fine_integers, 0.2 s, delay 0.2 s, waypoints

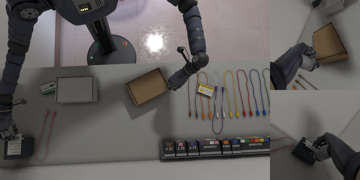R 456 -710 882, 69 -26 -67, 64 -19 74, 21, tips 15 29 125, 21 65 125, 4 65 126, -12 65 122, -27 67 109. L 548 251 933, 0 0 -100, -31 95 0, 21, tips 15 -29 124, 21 -65 126, 4 -65 125, -12 -65 122, -28 -68 109. Base. Camera 614 -19 1778, -12 7 -99, 41 91 1
45569,-70952,88154,19222,14011,5787,2139,1482,2855,12472,2112,6508,12535,444,6481,12565,-1220,6531,12166,-2723,6743,10928,54766,25132,93281,4861,-31021,-15,2124,1515,-2877,12437,2081,-6511,12558,411,-6491,12517,-1244,-6549,12184,-2754,-6767,10926,0,0,0

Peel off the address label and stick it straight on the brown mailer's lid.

45472,-70895,88153,19227,14010,5778,759,1485,3670,12476,2113,5828,12543,444,5653,12575,-1222,5845,12172,-2731,6047,10930,54766,25154,93266,4863,-31022,-12,2139,1521,-2905,12443,2082,-6452,12559,408,-6438,12519,-1246,-6542,12187,-2752,-6751,10924,17,0,8
